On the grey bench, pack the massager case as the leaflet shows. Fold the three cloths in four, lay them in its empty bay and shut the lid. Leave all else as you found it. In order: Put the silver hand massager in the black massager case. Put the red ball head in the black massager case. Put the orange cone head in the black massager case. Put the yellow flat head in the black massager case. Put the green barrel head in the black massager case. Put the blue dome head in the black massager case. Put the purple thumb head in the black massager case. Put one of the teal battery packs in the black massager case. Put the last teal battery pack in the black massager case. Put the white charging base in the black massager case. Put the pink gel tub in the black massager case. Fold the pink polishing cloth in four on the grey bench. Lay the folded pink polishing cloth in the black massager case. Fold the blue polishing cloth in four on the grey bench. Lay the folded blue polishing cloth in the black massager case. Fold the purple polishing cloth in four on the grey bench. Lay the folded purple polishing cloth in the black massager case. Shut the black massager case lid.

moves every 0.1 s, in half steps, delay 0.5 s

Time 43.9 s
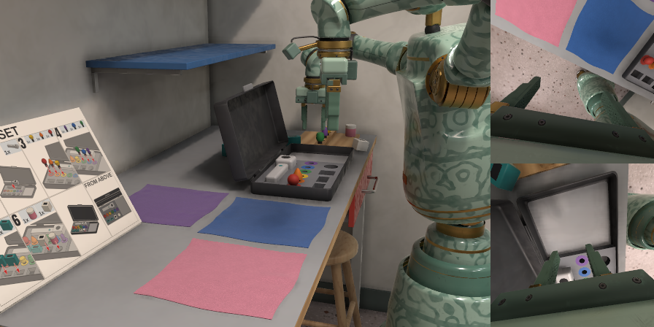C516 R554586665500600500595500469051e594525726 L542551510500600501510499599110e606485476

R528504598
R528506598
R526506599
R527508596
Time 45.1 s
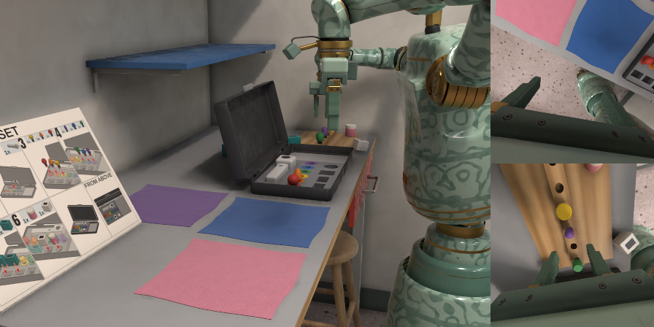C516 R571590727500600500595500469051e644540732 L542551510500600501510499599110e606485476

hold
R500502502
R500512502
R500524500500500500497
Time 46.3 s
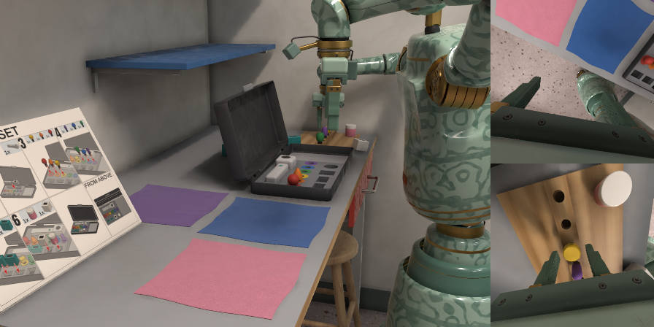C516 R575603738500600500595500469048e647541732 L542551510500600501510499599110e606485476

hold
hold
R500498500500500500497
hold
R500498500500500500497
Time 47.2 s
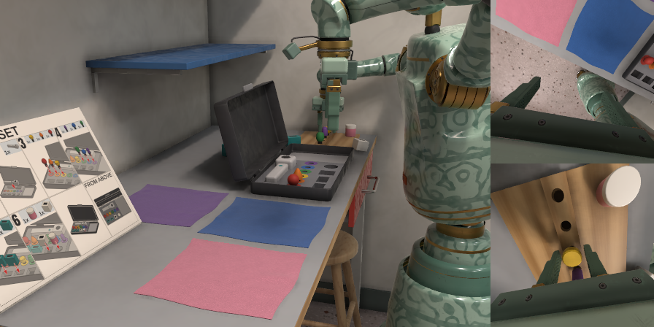C516 R575606738500600500595500469042e646541732 L542551510500600501510499599110e606485476

hold
R500498500500500500497
hold
R502500500500500500497
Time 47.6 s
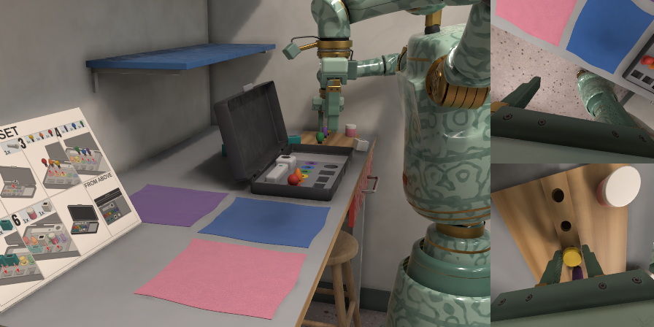C516 R575606738500600500595500469036e647541732 L542551510500600501510499599110e606485476

hold
hold
hold
hold
R500488500e502508498
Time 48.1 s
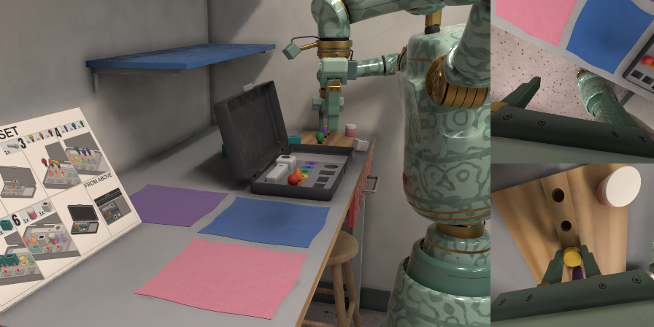C516 R575606738500600500595500469031e646541732 L542551510500600501510499599110e606485476

R500474500
R500464500
R500456498
R496438478
R492424459
R489444445
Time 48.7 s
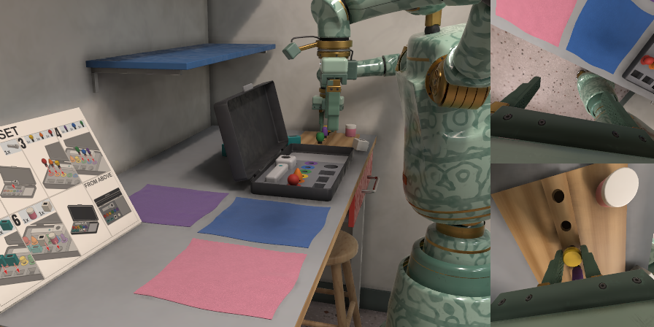C516 R575603738500600500595500469031e647542731 L542551510500600501510499599110e606485476

R487474437
R484492430
R480498422
R477498415
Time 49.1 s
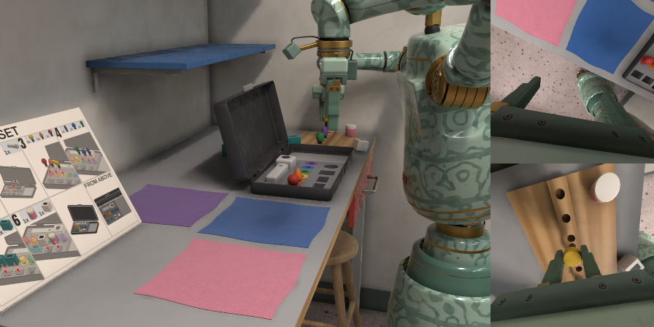C516 R574590734500600500595500469031e646540732 L542551510500600501510499599110e606485476

R476498413
R476498409
R477498403
R474498399e418472500
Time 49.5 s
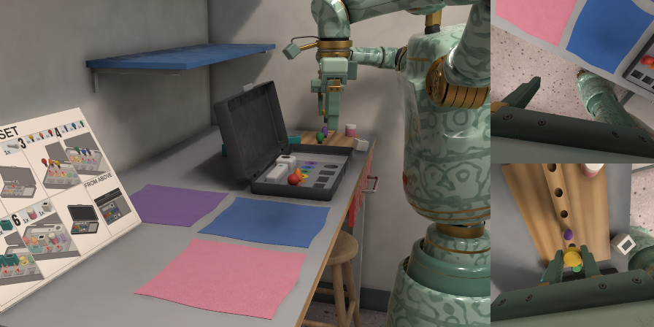C516 R570587718500600501595500469031e641538733 L542551510500600501510499599110e606485476

R471500398e409468494
R472498400e403468483
R472498400e399474475
R471498398e398474467
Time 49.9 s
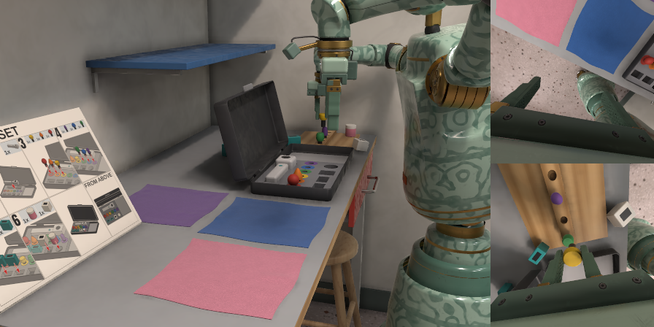C516 R565587699500600501595500469031e628534734 L542551510500600501510499599110e606485476

R474500399
R473500405
R473500407
R473500405
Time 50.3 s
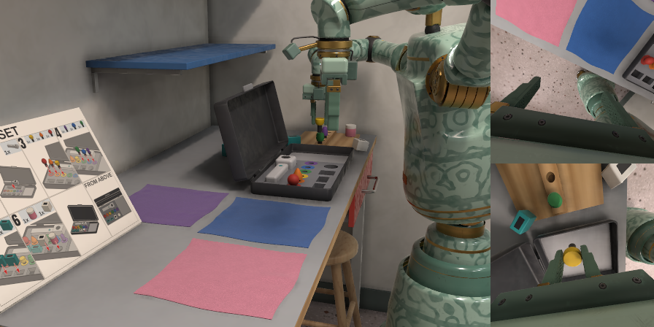C516 R559586677500600501595500469031e607528731 L542551510500600501510499599110e606485476

R473504404
R471506406
R471510408
R473512407
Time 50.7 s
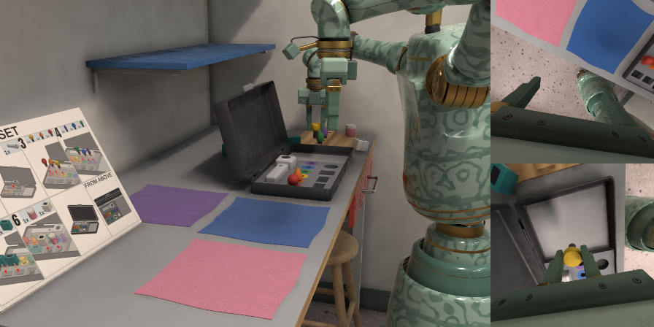C516 R553587656501600501595500469031e585524720 L542551510500600501510499599110e606485476

R474514409498500502500
R472516412
R473520416
R474534420
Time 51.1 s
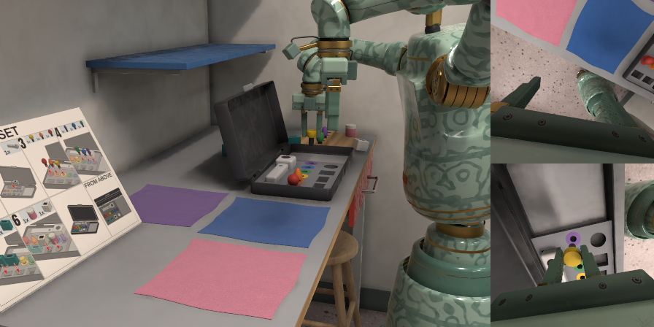C516 R547588635501600501595499469031e567525704 L542551510500600501510499599110e606485476

R476546429
R486532458
hold
R498500500
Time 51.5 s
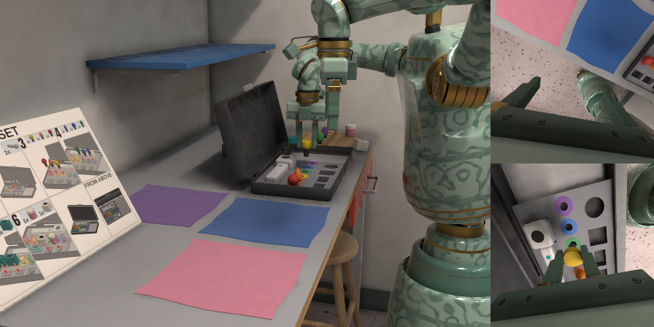C516 R542592616500600501595500469031e556528686 L542551510500600501510499599110e606485476

hold
hold
hold
hold
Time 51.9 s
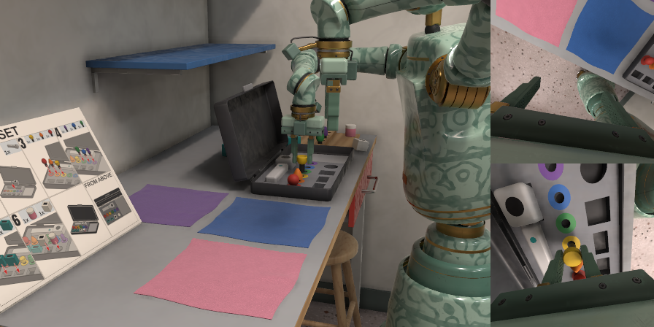C516 R539598606500600500595500469031e553532676 L542551510500600501510499599110e606485476

R498500502
hold
hold
hold
R502502500
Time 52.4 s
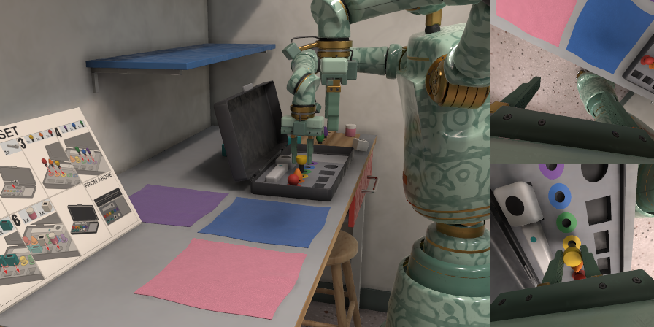C516 R538598606500600500595500469031e553532677 L542551510500600501510499599110e606485476

R502506500
R502510502
R502512502
R502512500
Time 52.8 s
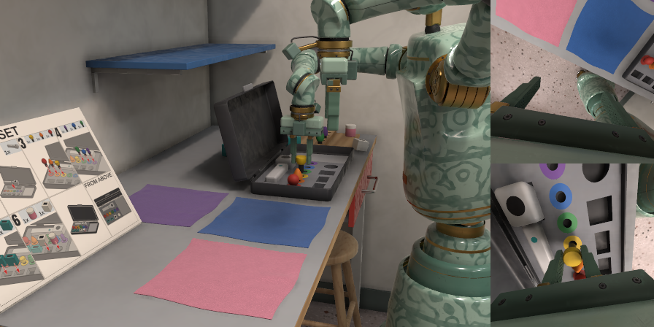C516 R538599606500600500595500469031e553532677 L542551510500600501510499599110e606485476

R502512500
R502514500
R500514500
R500514500
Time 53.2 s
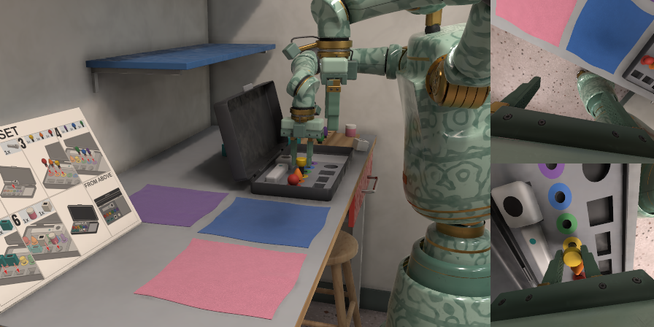C516 R538601607500600500595500469031e553534677 L542551510500600501510499599110e606485476

R500514500
R502510500
hold
hold
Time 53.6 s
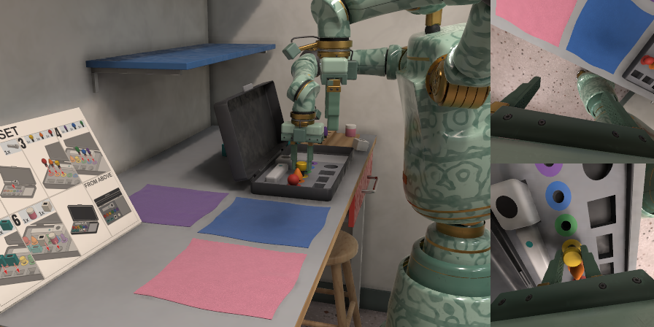C516 R538604607500600500595500469031e553536676 L542551510500600501510499599110e606485476

hold
R500498500500500500510
hold
hold
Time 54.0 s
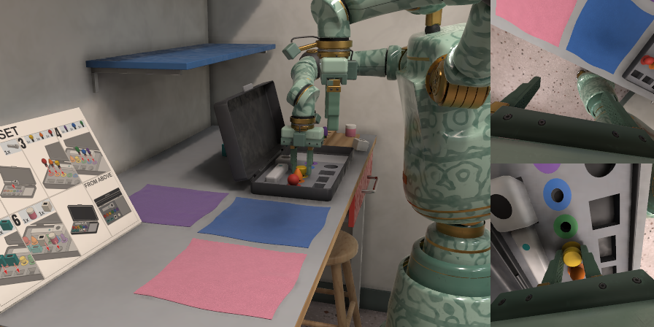C516 R538606606500600500595500469031e553537676 L542551510500600501510499599110e606485476

hold
hold
hold
R502488500
R502470500
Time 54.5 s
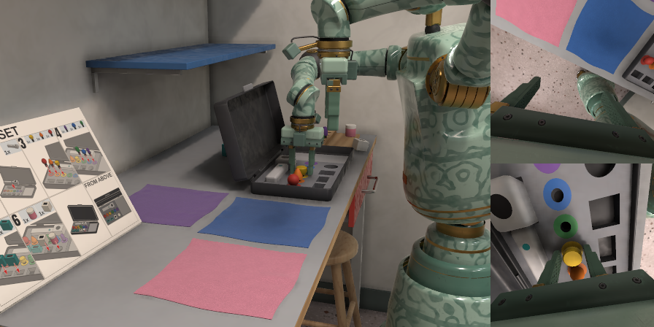C516 R538606606500600500595500469041e553537676 L542551510500600501510499599110e606485476

R500454502
R500446502
R502456500
R500478500
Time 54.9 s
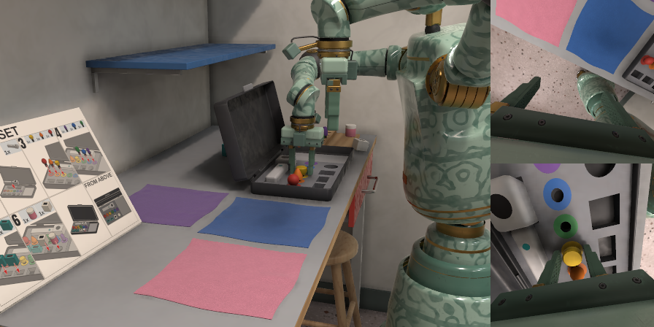C516 R538605606500600500595500469041e553536676 L542551510500600501510499599110e606485476

hold
hold
hold
R509482537500500500503
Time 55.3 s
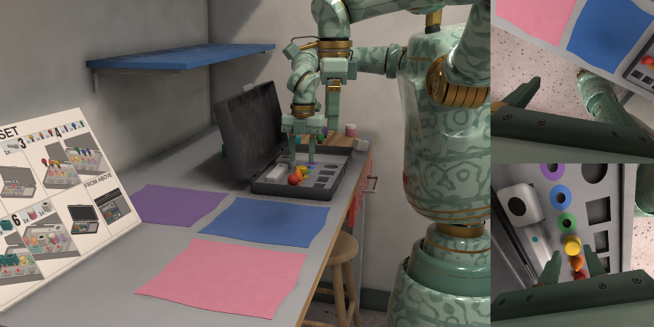C516 R539595607500600500595500469041e553530677 L542551510500600501510499599110e606485476

R519466574500500500504
R524468589
R524478589
R524486589
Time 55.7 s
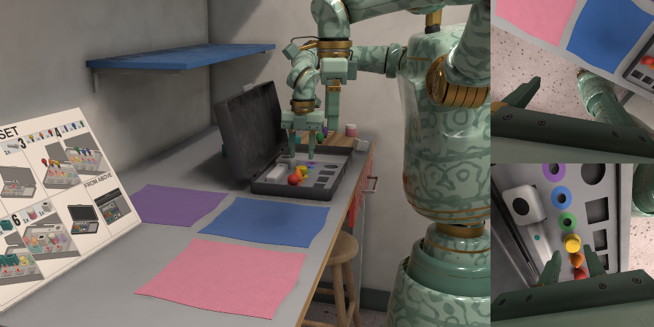C516 R538595607500600500595500469041e553530677 L542551510500600501510499599110e606485476

R525490593500500500503
R527492595
R527494595
R527496595502500498500
